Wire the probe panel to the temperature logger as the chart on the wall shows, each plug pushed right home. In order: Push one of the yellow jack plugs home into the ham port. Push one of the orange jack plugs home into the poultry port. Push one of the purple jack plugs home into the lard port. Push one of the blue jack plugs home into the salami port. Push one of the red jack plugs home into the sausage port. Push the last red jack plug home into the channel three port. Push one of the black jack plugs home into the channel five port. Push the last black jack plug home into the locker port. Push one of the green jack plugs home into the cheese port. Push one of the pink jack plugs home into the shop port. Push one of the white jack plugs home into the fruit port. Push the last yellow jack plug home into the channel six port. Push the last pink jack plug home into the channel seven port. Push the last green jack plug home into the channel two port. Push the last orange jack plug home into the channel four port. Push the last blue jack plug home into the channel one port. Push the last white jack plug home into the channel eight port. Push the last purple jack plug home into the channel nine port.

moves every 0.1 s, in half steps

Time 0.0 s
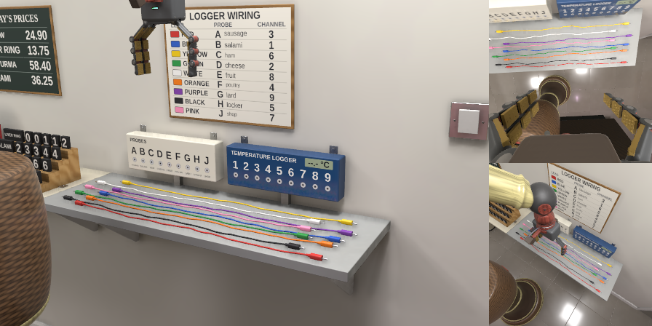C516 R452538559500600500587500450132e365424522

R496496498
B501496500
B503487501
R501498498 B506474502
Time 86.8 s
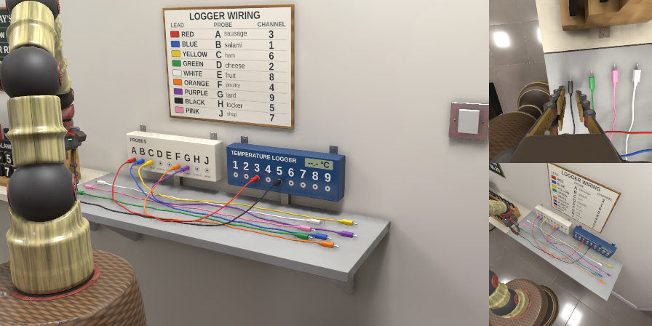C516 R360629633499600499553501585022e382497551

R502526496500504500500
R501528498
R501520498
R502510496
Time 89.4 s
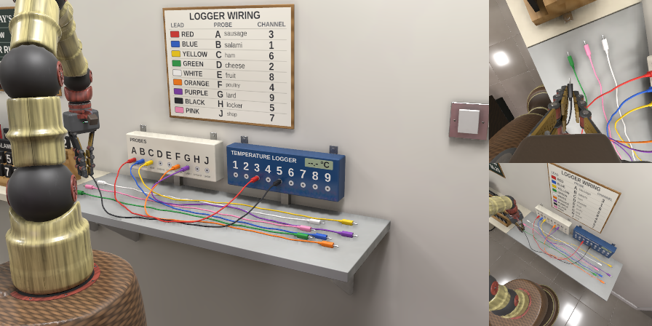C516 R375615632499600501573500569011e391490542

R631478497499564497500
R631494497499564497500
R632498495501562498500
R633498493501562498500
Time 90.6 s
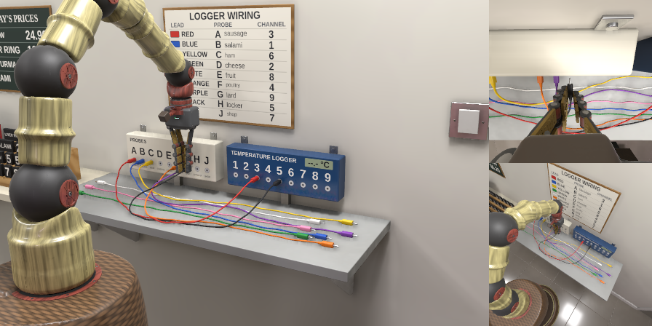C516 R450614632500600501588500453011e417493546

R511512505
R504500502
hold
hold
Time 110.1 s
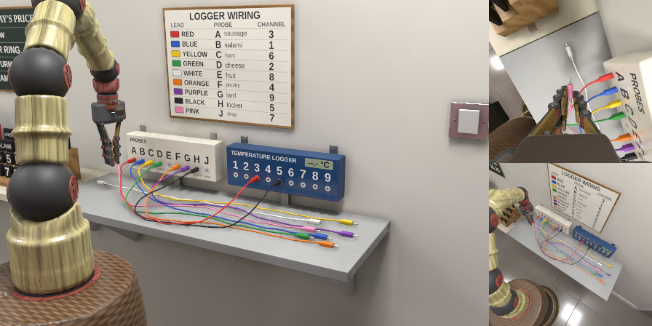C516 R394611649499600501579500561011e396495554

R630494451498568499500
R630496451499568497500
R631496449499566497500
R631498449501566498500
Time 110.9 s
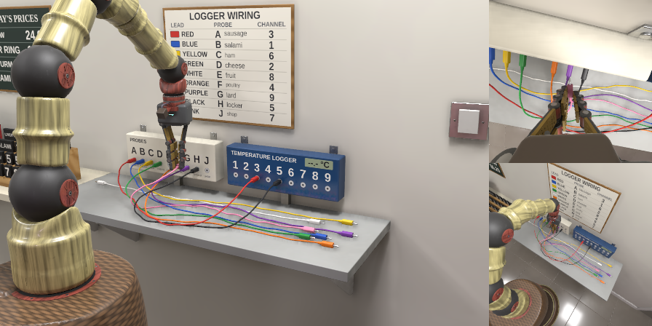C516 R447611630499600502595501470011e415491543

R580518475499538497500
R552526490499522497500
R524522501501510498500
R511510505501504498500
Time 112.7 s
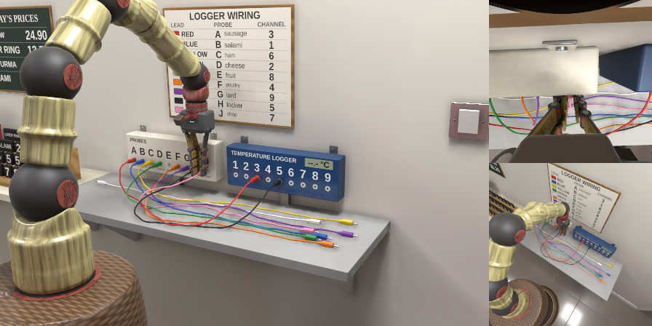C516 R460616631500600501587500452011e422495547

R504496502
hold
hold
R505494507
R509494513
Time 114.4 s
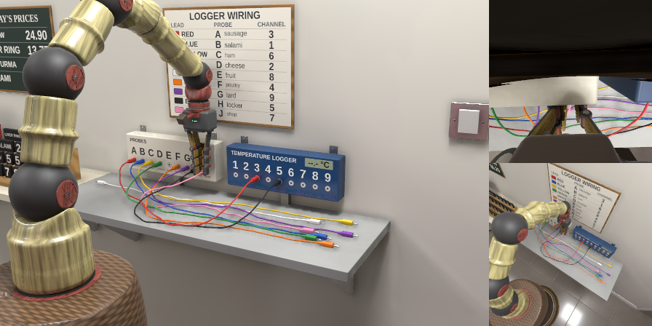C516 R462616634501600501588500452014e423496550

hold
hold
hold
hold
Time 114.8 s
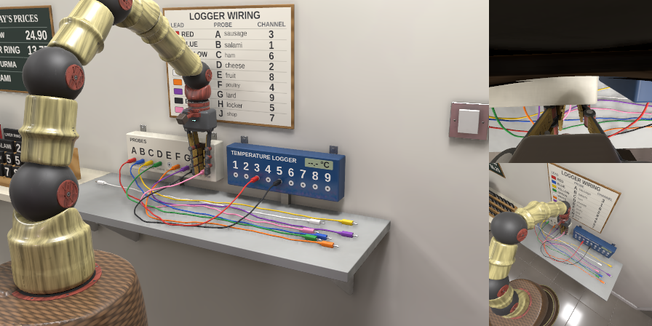C516 R462616633501600502588500452022e422496549

hold
hold
R497488492
R494478486
R479472476500496500500
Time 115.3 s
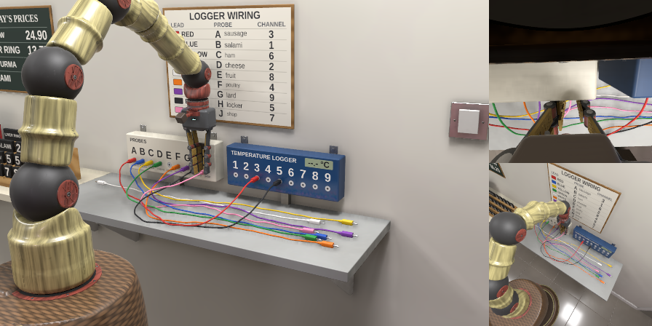C516 R461614632501600502588500452022e421494547

R461472471500490500500
R434482485500474500500
R411492507500460500500
R391498530499448502500
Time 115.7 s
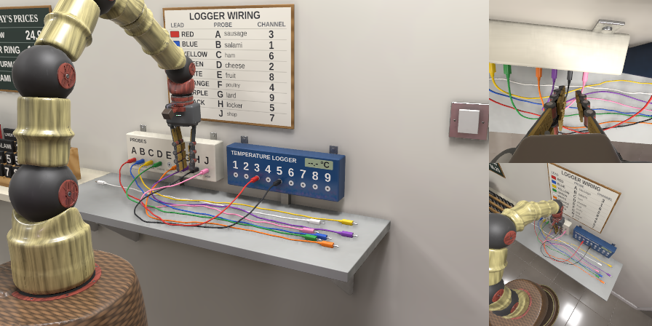C516 R448611630501600502595500468022e415491543

R381498545499440502500
R377498550499434502500
R376496552499434502500
R377494550499434502500
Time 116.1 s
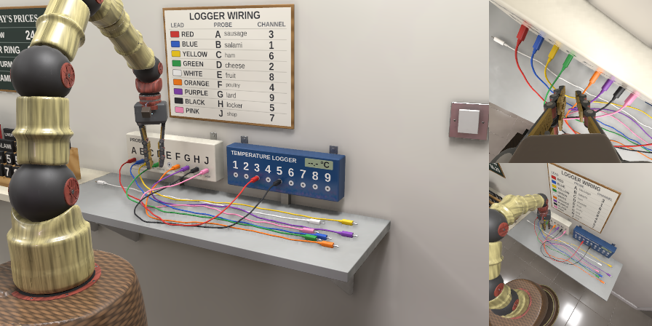C516 R422611640501600501599499513022e406492548

R377496550499434502500
R376498552501434503500
R378500555501434503500
R385506565501436503500
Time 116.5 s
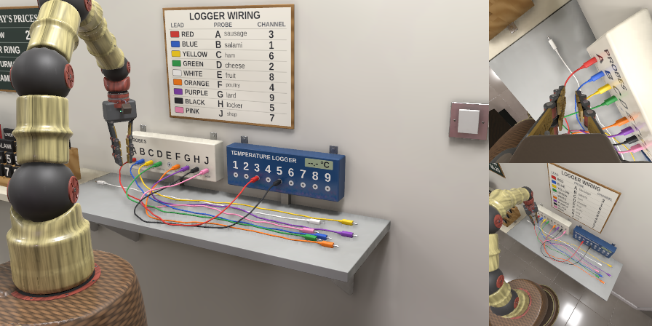C516 R399611650500600500585500552022e397496557

R395520575501438503500
R417550572501446503500
R440574562501458503500
R468570538501476503500
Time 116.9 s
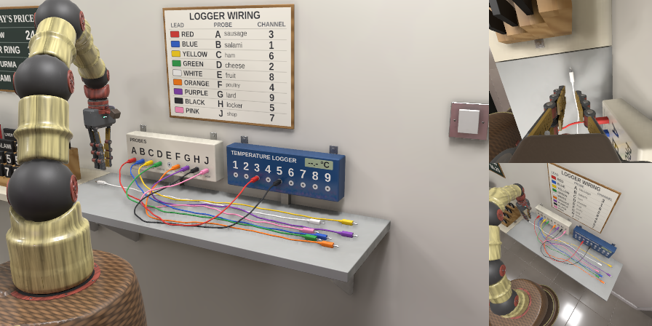C516 R378621667500600499554501584022e389508572

R487546516502488501500
R499518502
R502504496
hold
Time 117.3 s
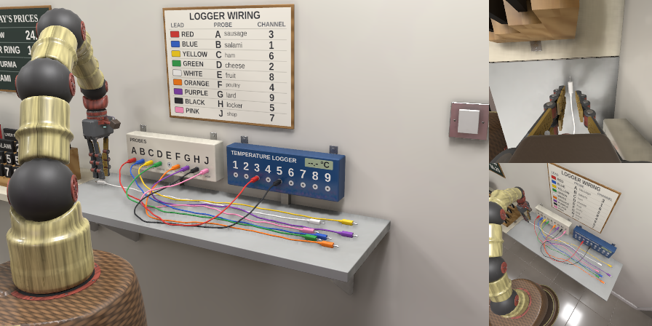C516 R376628669500600499549501587022e387512575

hold
hold
hold
hold
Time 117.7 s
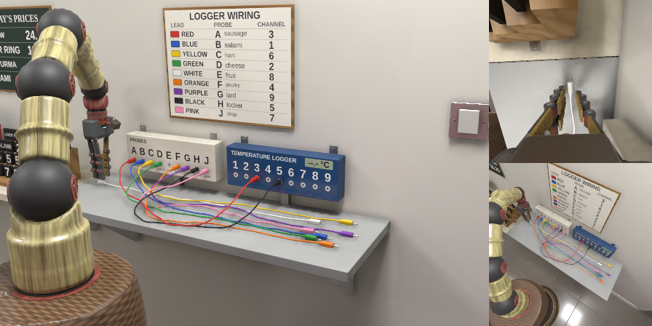C516 R376628669500600499549501587022e388512575

R502506496502498501500
R502516496
R502526496500498500500
R502526496500498500500
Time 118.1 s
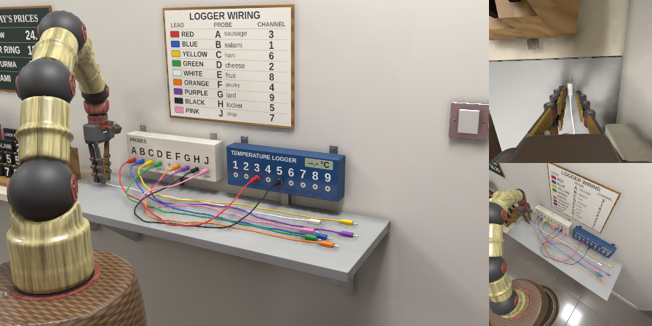C516 R376631669500600499548501588022e388514576

R502520496
R501510498
hold
hold
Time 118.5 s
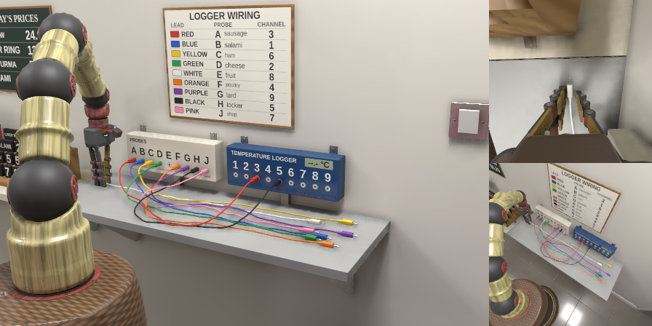C516 R376634669500600500548500588022e387515577

R500502496500500500478
hold
hold
hold
hold
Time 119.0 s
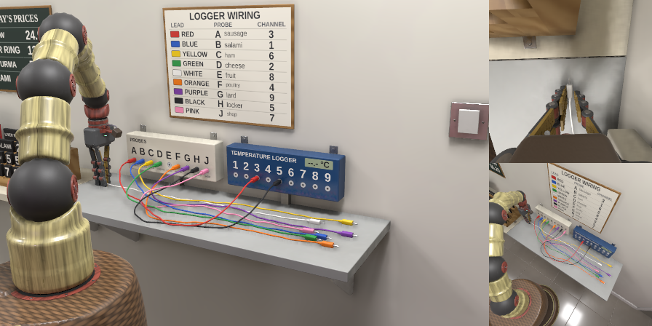C516 R376635669500600500548500588012e387515577

hold
hold
hold
hold
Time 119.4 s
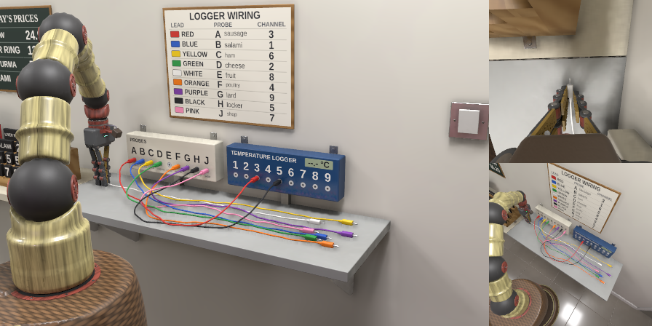C516 R376635669500600500548500588011e387515577

hold
R501482494
R506460492500506500500
R521424488500520500500
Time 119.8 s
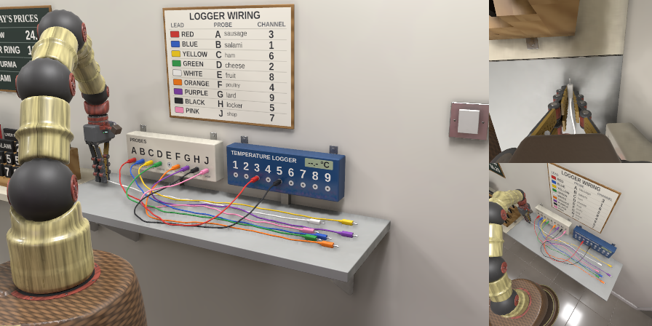C516 R376632669500600500549500587011e388513575

R540402478500534500500
R561400468500552500500
R576418460500568500500
R585450455500576500500
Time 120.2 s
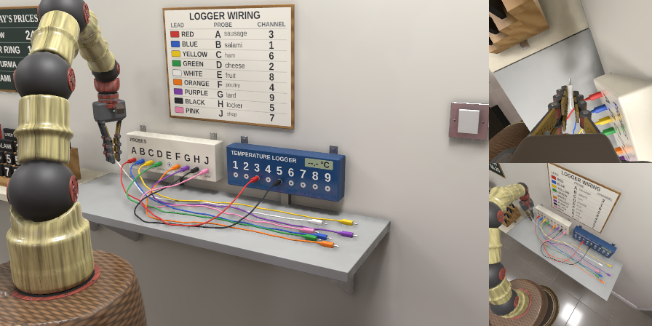C516 R388613663499600501576500565011e394502565

R587478456500578500500
R587494456498578499500
R587496456498576499500
R588496454500576500500
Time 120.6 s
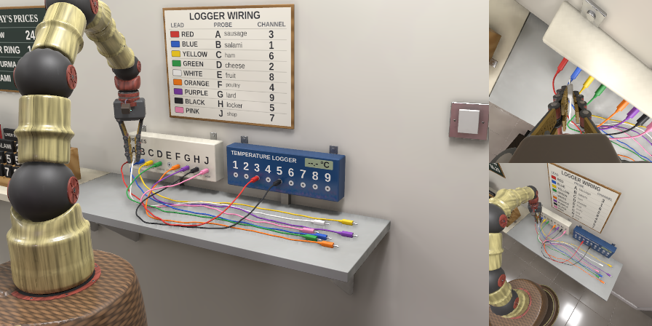C516 R408611653499600501600500507011e401497558

R586496454500576500500
R580498457501572498500
R570504463499562497500
R554516478498544499500
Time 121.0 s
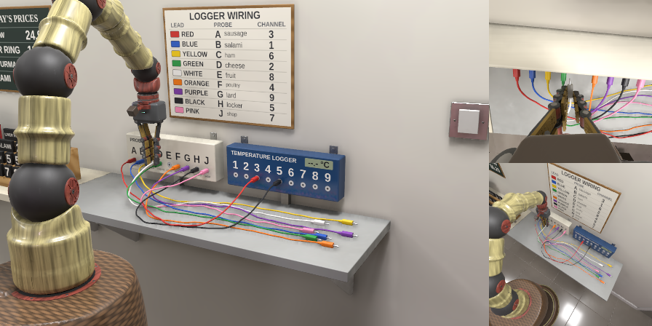C516 R424612645500600502591501459011e407494552

R535526493500526500500
R519522503501512498500
R509510504
hold
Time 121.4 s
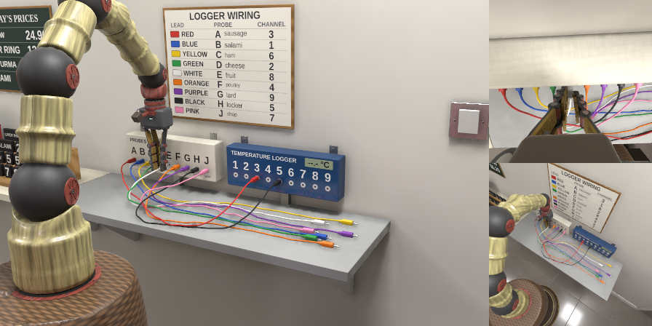C516 R428616646501600502587500451011e409496554

R501496498
hold
hold
hold
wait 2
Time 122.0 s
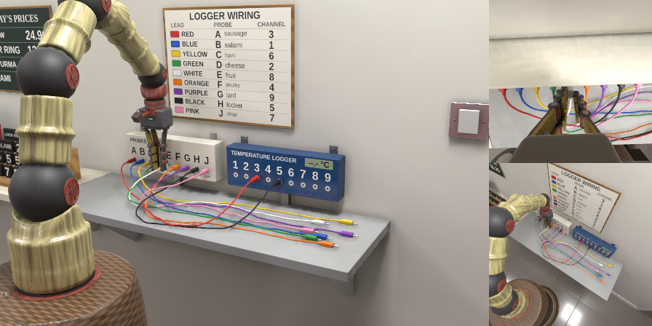C516 R428616646501600502588500452011e409496554

R502496501
R503496504
R505496507
R505496507
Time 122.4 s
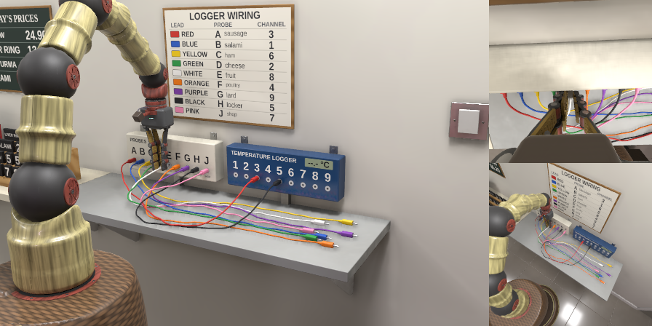C516 R428616648501600502588500452011e409497555

R506496505
R504496504
R503496504
hold
R502496501
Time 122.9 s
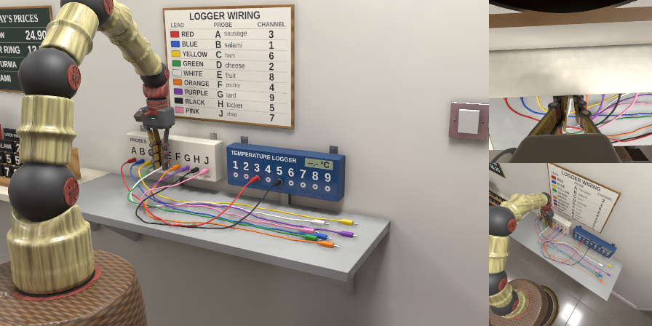C516 R429616648501600501587500451011e410498556

hold
R504496502
R505494507
R510494512
R511492514
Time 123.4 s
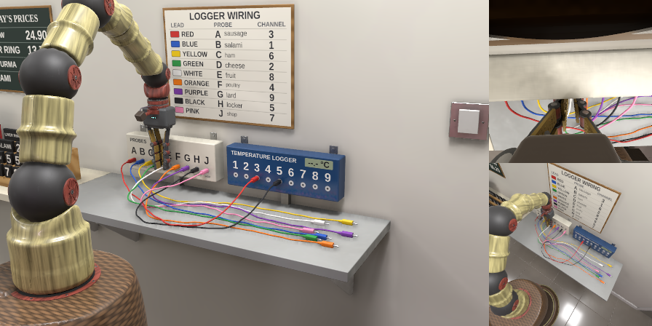C516 R430616649501600501587500452011e410499558

R512492517
R513492520
R512492517
R509492513505500498500
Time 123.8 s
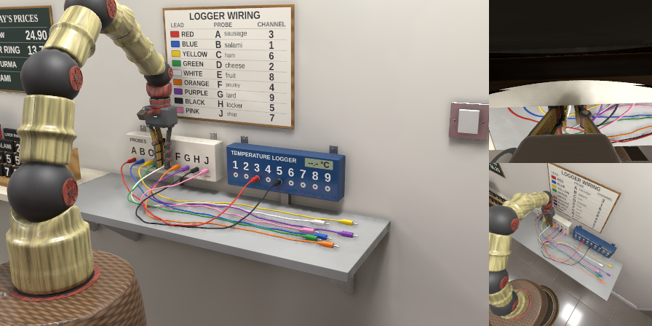C516 R430616651500600499588500452011e411500560

hold
hold
R505494507
R502496501505500498511
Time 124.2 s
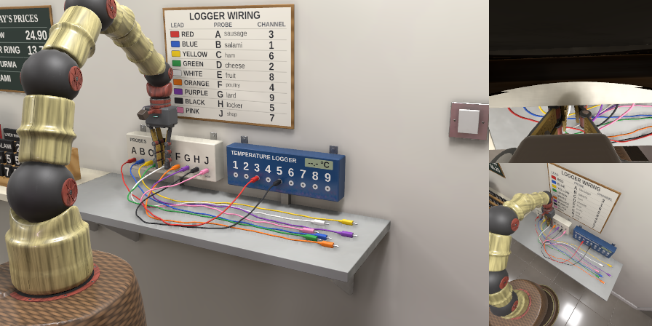C516 R430616651500600500588500452011e411500560

R501496498
hold
hold
hold
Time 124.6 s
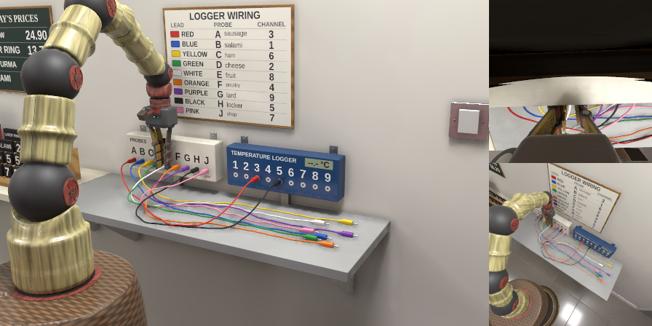C516 R431616651500600501588500452014e411499559

hold
hold
hold
hold
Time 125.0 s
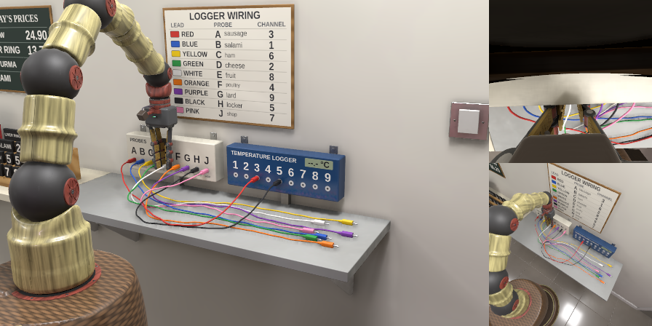C516 R430616651500600502588500452022e411499558

hold
R498486495
R496476487
R494470468500502500500
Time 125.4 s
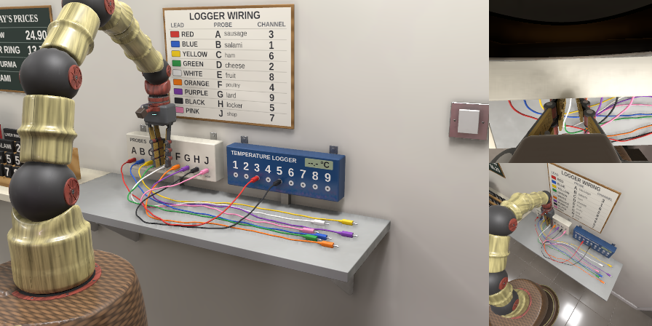C516 R430613649500600502588500452022e410498557

R497474447500506500500
R517482430500514500500
R545492420500524500500
R571496412500530500500
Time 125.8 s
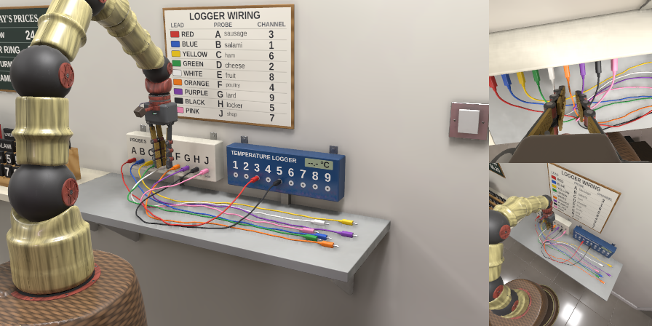C516 R435611635501600502581501441022e410492546

R585496411500534500500
R590498409499536502500
R592498410497536501500
R592496410498536499500
